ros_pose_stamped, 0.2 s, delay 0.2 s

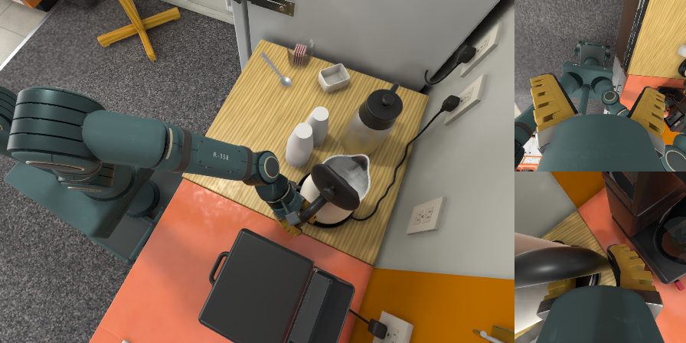R 199 -713 146, -18 -69 -70, -92 38 -13, 22. L 390 -54 504, 0 0 -100, 0 -100 0, 87. Camera 87 -686 814, 25 19 -95, 48 -87 -5
right_pose: {position: {x: 0.1988, y: -0.7133, z: 0.1461}, orientation: {x: 0.494, y: -0.779, z: 0.261, w: 0.283}}
right_gripper: {position: 0.0219}
left_pose: {position: {x: 0.3901, y: -0.0541, z: 0.5044}, orientation: {x: -1.000, y: 0.000, z: 0.000, w: 0.000}}
left_gripper: {position: 0.0870}

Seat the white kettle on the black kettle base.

right_pose: {position: {x: 0.1991, y: -0.7134, z: 0.1346}, orientation: {x: 0.488, y: -0.780, z: 0.275, w: 0.279}}
right_gripper: {position: 0.0026}
left_pose: {position: {x: 0.3897, y: -0.0532, z: 0.5046}, orientation: {x: -1.000, y: 0.000, z: 0.000, w: 0.000}}
